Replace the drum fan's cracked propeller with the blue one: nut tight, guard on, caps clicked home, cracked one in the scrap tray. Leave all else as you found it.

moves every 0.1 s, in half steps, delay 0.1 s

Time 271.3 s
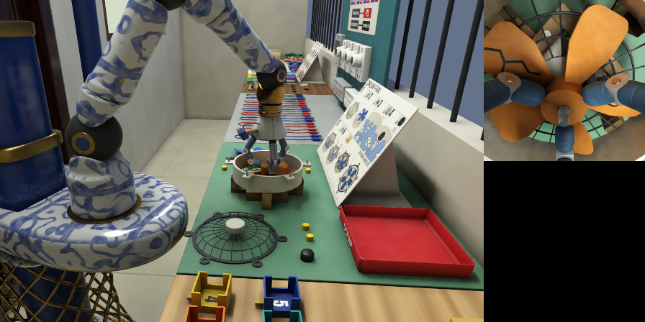C522 R519593473500600500483500598034t500475632i521512633m479513632e465484434

Rt500499500i498499499m501499500
Rt500503498i494496496m505496497
Rt500507496i489494493m510494494
Rt500509495i488493492m512493492
hold
Rt500508496i489493493m511494494
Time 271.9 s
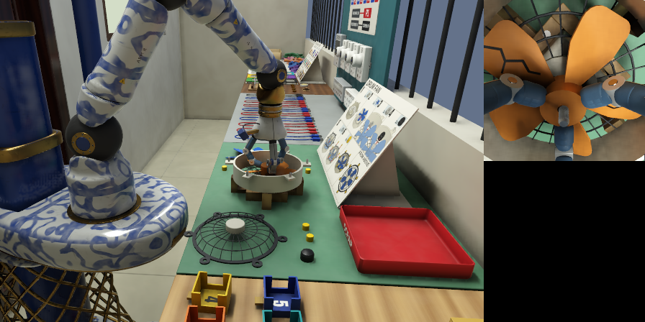C522 R519593473500600500483500598031t500475632i520511632m480511631e465484434

hold
hold
R500480500
R500458500
R499434499
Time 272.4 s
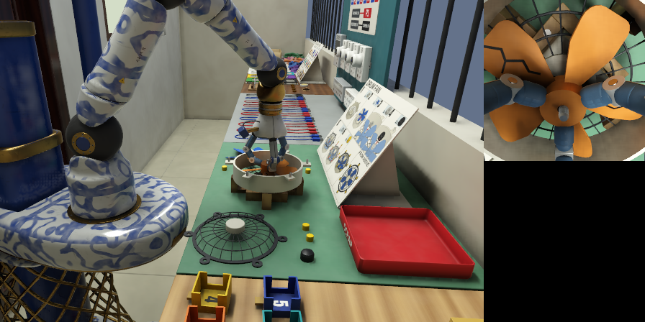C522 R519589473500600500483500598031t500475632i520511632m480511631e463482434

R501422496
R514432478
R529454455
R544476431
R556490414
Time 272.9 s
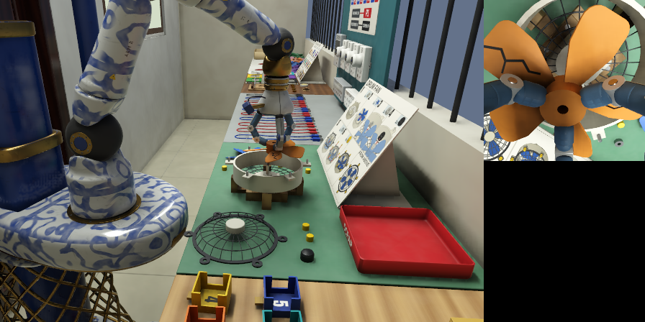C522 R524575465500600500483500598031t500475632i520511632m480511631e457480431

R564500409
R567506409e540522461
R570510414
R574514416
R580520419
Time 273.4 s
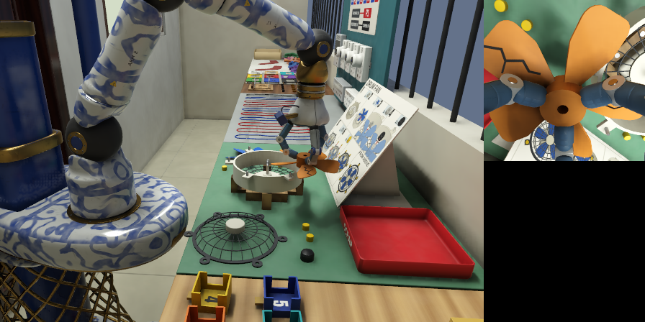C522 R542576441499600500483500598031t500475632i520511632m480511631e468486421

R581522426i490492493
R585524433
R590528437
R591534441
R592540446
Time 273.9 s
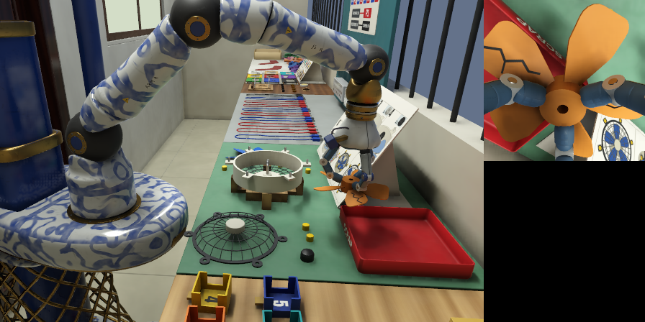C522 R565583423499600500483500598031t500475632i520511632m480511631e486503414

R588550453
R580560458500500497500
R555572474
R528578486
R511566497
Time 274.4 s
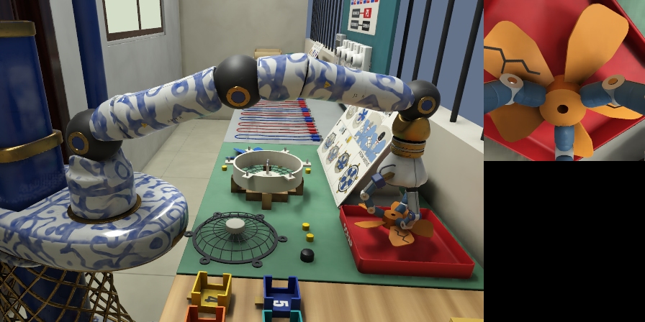C522 R581600413499600500483499598031t500475632i520511632m480511631e501528415

R503550503
R501526504
hold
hold
Rt500507496i492494495m507496496
Rt500502499i497498499m503498499
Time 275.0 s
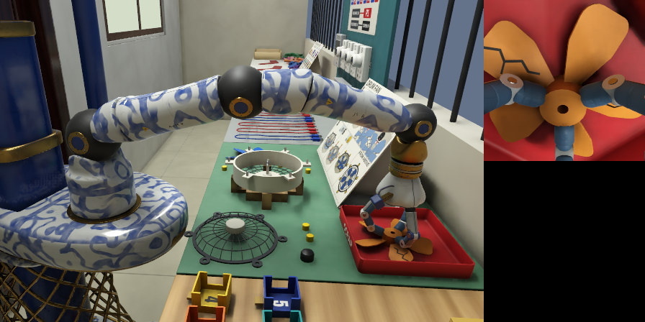C522 R582606413500600500483500598031t500475632i520511632m480511631e501530414

Rt500499500i501500500m499500500
Ri501501500m499501500
Rt500498500i501501500m499501500
Rt500497500i502501500m498501500
Rt500496500i503502500m497502500
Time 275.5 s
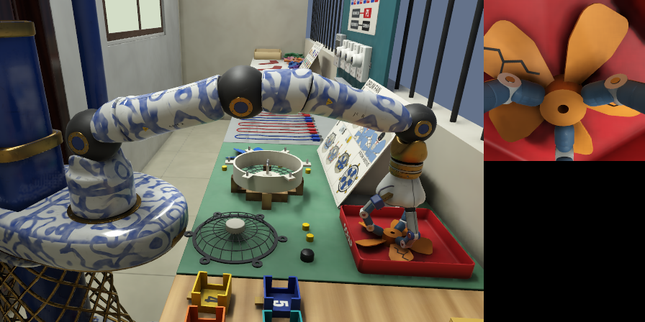C522 R582606413500600500483500598036t500472632i522512632m478513632e501530414

hold
Rt500499500i503502500m497501500
Rm498501500
R500496500
R500476500
R494452503500498500500t500500501m499501501
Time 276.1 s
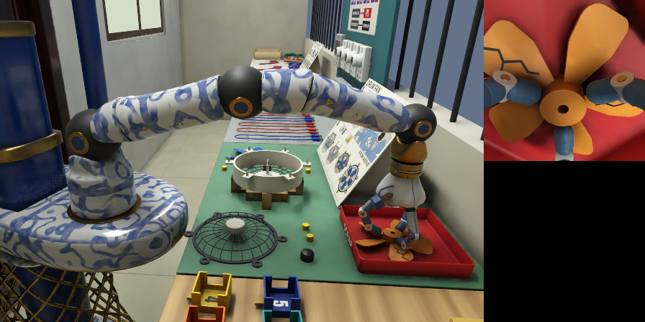C522 R582606413500600500483500598043t500470632i526514632m475514632e501529414

R472436514500496500500
R447430526500494500500i500501500
R425438537500494500500
R410452546500494500500
R403464550500494503500
